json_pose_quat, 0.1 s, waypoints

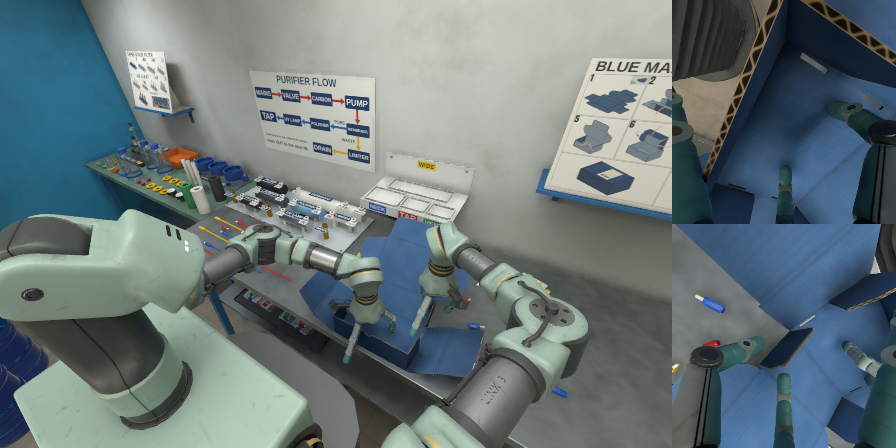R 579 -125 89, 0 0 -100, -40 92 0, 104, tips 0 -33 147, 98 56 127, -30 17 146. L 465 17 15, 2 0 -100, 49 87 1, 142, tips 0 62 144, 98 -57 127, -56 -30 145. Base. Camera 22 -254 784, 63 50 -59, 57 -82 -8
{"right": {"position": [0.579, -0.125, 0.089], "rotation": [0.001, -0.205, 0.979, -0.001], "gripper": 0.104, "thumb": [0.000, -0.033, 0.147], "index": [0.098, 0.056, 0.127], "middle": [-0.030, 0.017, 0.146]}, "left": {"position": [0.465, 0.017, 0.015], "rotation": [0.009, 0.251, 0.968, 0.001], "gripper": 0.142, "thumb": [0.000, 0.062, 0.144], "index": [0.098, -0.057, 0.127], "middle": [-0.056, -0.030, 0.145]}, "base": [0.000, 0.000, 0.000]}

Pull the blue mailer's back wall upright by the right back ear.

{"right": {"position": [0.578, -0.125, 0.088], "rotation": [0.001, -0.206, 0.979, 0.001], "index": [0.097, 0.056, 0.127], "middle": [-0.029, 0.017, 0.146]}, "left": {"position": [0.464, 0.020, 0.004], "rotation": [-0.006, 0.245, 0.970, -0.002], "thumb": [0.000, 0.059, 0.145], "index": [0.099, -0.058, 0.124], "middle": [-0.059, -0.029, 0.145]}, "base": [0.000, 0.000, 0.001]}
